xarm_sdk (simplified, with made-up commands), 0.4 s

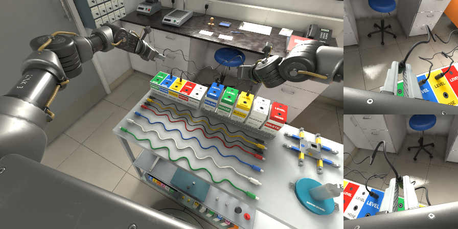R 747 -87 213, 77 25 -59, 31 -95 0, 11. L 817 314 174, 63 -49 -60, -62 -79 0, 11. Base. Camera 122 26 614, 60 20 -78, 32 -95 0
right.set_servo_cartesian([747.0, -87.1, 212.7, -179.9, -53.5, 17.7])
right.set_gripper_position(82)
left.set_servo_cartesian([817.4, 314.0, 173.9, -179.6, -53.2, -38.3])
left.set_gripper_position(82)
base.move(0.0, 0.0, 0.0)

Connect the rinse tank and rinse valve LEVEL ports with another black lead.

right.set_servo_cartesian([720.2, -79.1, 174.3, -180.0, -54.5, 17.8])
right.set_gripper_position(0)
left.set_servo_cartesian([790.0, 317.8, 124.7, -179.8, -54.8, -38.2])
left.set_gripper_position(0)
base.move(0.1, 0.0, 0.0)
